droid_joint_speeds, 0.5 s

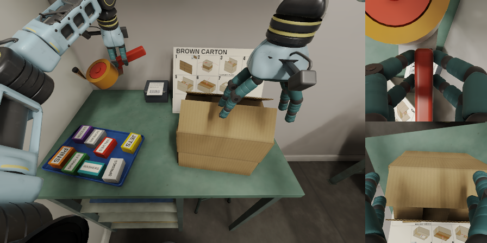R joints 127 23 -94 91 125 -100 -33, 410 -38 305, 0 -1 -100, -22 98 0, 112, tips 18 -66 131, 19 66 131, -19 66 131, -19 -65 131. L joints 107 46 -84 54 77 -98 -140, 616 447 257, 24 17 -95, 79 54 30, 15, tips 18 13 130, 19 -18 131, -19 -17 131, -19 13 131. Torso joints 662. Base. Head 18 46. Camera 135 33 513, 66 21 -72, 31 -95 0

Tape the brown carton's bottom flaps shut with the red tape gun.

[-0.01, -0.03, 0.00, -0.04, 0.00, 0.00, -0.01, 0.00, 0.000, 0.000, 0.000, 0.000, 0.000, 0.000, 0.000, 0.000, 0.000, 0.000, 0.000, 0.000, -0.01, -0.02, 0.00, -0.06, 0.00, 0.01, -0.03, 1.00, 0.000, 0.000, 0.000, 0.000, 0.000, 0.000, 0.000, 0.000, 0.000, 0.000, 0.000, 0.000, 0.000, -0.059, -0.255, 0.321, 0.00, 0.00]
